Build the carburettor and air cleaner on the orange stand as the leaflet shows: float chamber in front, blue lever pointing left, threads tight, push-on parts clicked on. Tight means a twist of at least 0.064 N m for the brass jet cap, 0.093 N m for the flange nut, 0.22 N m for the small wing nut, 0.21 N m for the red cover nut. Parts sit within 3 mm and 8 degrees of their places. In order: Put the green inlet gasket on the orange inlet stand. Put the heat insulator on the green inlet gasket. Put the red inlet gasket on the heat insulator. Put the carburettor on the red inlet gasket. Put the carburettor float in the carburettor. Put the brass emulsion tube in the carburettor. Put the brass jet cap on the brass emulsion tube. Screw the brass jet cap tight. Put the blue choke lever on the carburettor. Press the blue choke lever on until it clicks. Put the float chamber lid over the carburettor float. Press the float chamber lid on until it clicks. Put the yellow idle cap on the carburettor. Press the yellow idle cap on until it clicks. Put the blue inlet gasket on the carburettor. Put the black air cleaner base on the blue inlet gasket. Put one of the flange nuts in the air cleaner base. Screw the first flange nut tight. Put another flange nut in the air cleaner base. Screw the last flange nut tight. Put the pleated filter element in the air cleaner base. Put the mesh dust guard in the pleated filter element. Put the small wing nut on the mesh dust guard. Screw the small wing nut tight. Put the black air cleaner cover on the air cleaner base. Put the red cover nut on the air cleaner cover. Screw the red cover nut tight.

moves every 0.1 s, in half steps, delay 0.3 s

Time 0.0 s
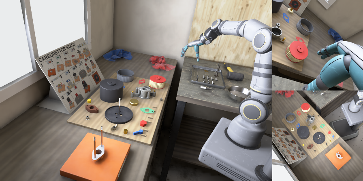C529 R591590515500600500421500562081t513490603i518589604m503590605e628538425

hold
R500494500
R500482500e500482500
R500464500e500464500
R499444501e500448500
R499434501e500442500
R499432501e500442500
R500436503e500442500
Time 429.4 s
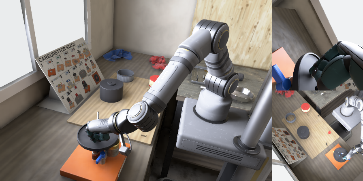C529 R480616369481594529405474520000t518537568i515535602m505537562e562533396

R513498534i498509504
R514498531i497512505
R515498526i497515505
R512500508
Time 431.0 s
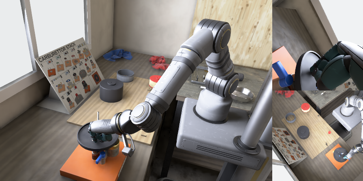C529 R482616368481594529405474520000t518537568i514541605m505537562e562532396

R500500528
R509500524i499503500
R515500518
R520498512i499501500
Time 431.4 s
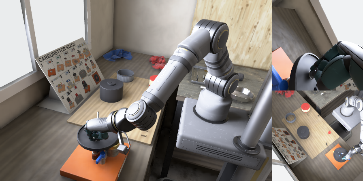C529 R479616370480594529405474520000t518537568i514545606m505537562e562532397

R522500506
R523498498i500499500
R520500490i500496499
R514500482
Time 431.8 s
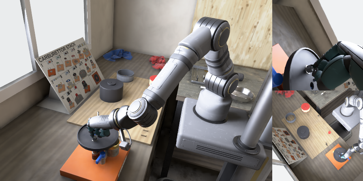C529 R480616373480594529405474520000t518537568i513547606m505537562e563531398

R508500477i501493498
R502500473i501491498
R495500470i501490497
R486500469i501492498
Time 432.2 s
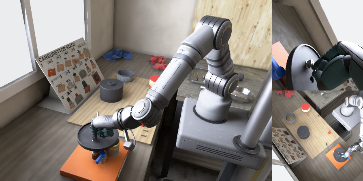C529 R483616373480594529406474520000t518537568i513549607m505537562e564530398

R479500469
Ri500499499
R487502494i500501500
Ri500502501
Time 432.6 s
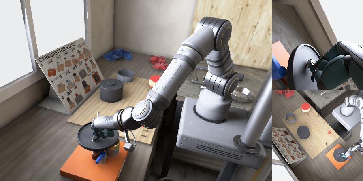C529 R483616373481593530406474521000t518537568i515539604m505537562e563531397

Ri500501501
hold
Ri499502501
hold
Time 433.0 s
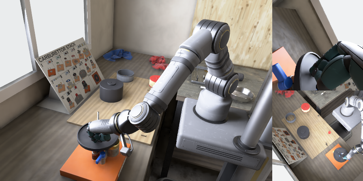C529 R481616368480594529405474520000t518537568i515538604m505537562e562532396

R494498507i499503501
R488498509
R485498517
R486500520i499505502
R491500527
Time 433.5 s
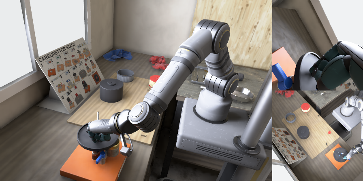C529 R481616368480594529405474520000t518537568i515538604m505537562e562532396

R498500533
R506500536
R513500538i498511503
R516500537i497512504
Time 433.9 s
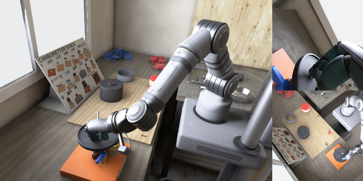C529 R479616369480594528405474519000t518537568i515535603m505537562e562532396

R516500530i497514505
R507500517i497516505
Ri497515504
hold
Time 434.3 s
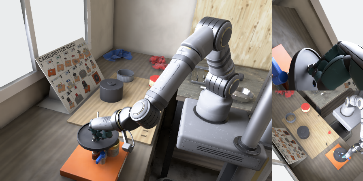C529 R482616371480594529405474519000t518536568i516532602m505537562e563531398

R498500501i498511503
hold
hold
Ri498506501
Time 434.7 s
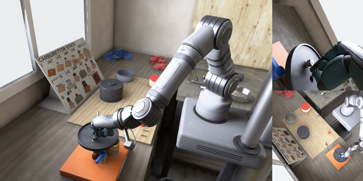C529 R483616374480594529405474520000t518537568i514541605m505537562e564530398

Ri498506501
Ri499502500
R499500498i499504501
R503500492i499501500
